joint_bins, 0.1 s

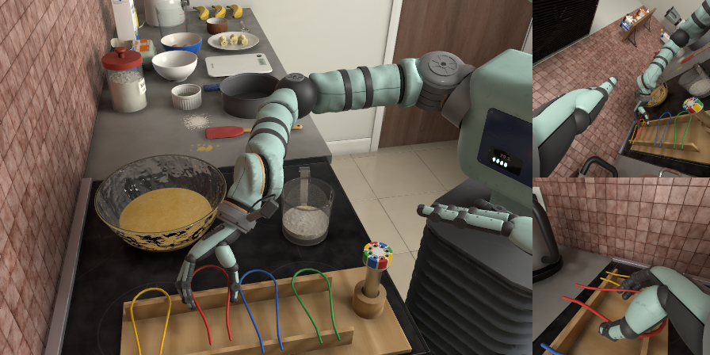R joints 82 54 -67 80 69 -52 111, 707 -150 90, 28 59 -76, 90 -44 -1, 48, tips 12 10 105, 18 70 105, 4 70 106. L joints 74 59 -22 91 135 -82 -1, 538 139 287, 15 -45 -88, -28 84 -47, 24, tips 47 -87 62, 22 -118 85, 3 -130 85. Torso joints 226. Base. Camera 927 267 657, -49 -64 -59, -79 61 0

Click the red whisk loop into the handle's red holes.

146 125 125 124 161 98 105 105 128 128 128 128 128 128 128 128 128 128 128 128 128 128 128 128 76 128 128 128 128 128 128 128 128 128 128 128 128 128
